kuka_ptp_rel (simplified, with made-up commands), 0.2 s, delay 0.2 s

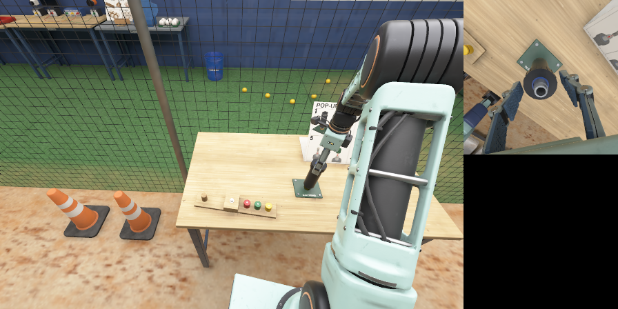R joints 1 39 -11 95 10 47 96, 557 -88 184, 1 0 -100, 92 -38 1, 72. Torso joints 442. Base. Camera -3 151 777, 66 14 -74, 21 -98 0

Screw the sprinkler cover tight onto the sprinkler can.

PTP_REL {A1 3.45, A2 -0.18, A3 4.87, A4 0.11, A5 -4.51, A6 -0.29, A7 -18.85}
